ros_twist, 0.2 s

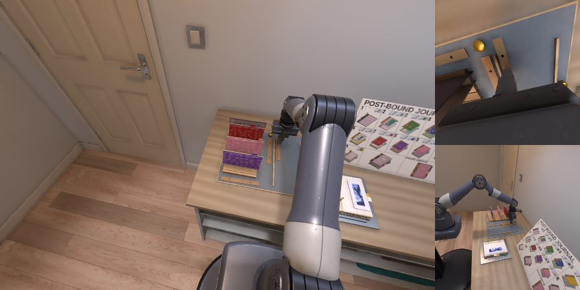R 662 4 42, 1 0 -100, 5 -100 0, 0. Base. Camera 17 171 731, 62 14 -77, 22 -97 0

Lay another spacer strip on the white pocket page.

twist: {linear: {x: -0.001, y: -0.003, z: -0.052}, angular: {x: -0.03, y: -0.05, z: -0.04}}
gripper: {position: 0.000}
cmd_vel: {linear: {x: 0.000, y: 0.000}, angular: {z: 0.00}}
